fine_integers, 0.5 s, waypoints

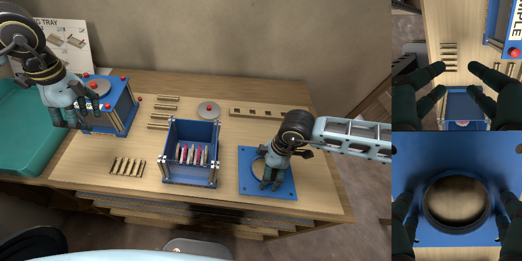R 397 -191 906, -1 0 -100, -100 -1 1, 112, tips 19 -64 131, 19 64 131, -19 64 131, -19 -64 131. L 380 327 1104, 1 0 -100, 100 -1 1, 27, tips 19 22 131, 19 -22 131, -19 -22 131, -19 22 131. Base. Head 7 54. Camera 126 10 1457, 58 7 -81, 13 -99 0
39737,-19118,90602,22289,-22039,-50,11170,1866,-6402,13134,1857,6394,13110,-1857,6403,13114,-1857,-6386,13117,37970,32702,110448,22252,22075,72,2714,1863,2163,13141,1857,-2170,13051,-1857,-2247,13081,-1857,2177,13081,0,0,0,1259,9423

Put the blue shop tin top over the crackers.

39564,-19342,90602,22293,-22045,-51,8800,1866,-5208,13152,1857,5194,13110,-1857,5203,13114,-1857,-5186,13117,37970,32702,110448,22245,22077,146,2781,1862,2159,13145,1857,-2199,13047,-1857,-2353,13019,-1857,2219,13076,11,77,6,1265,9422
